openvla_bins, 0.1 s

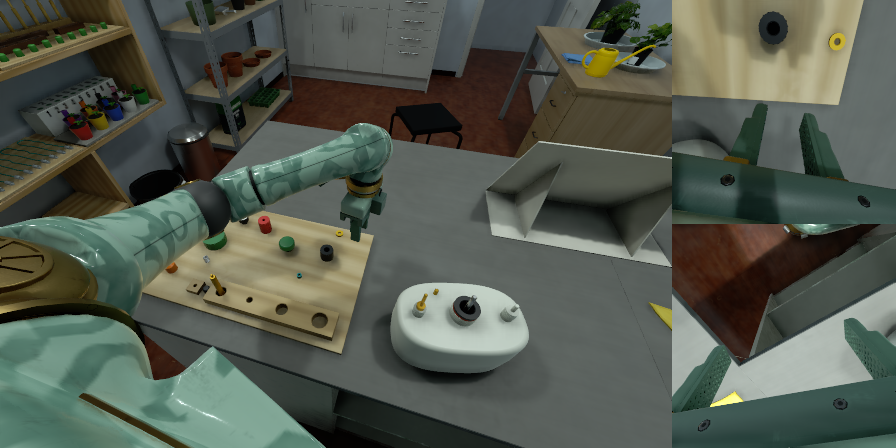R 369 319 262, 0 68 74, -82 -42 39, 110. L 52 12 642, 0 68 73, 44 -66 61, 33. Base. Head 35 47. Camera 598, 0 -68 -74

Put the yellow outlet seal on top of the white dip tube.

128 128 128 128 128 128 255 121 123 143 128 128 128 76 128 128 128 128 128
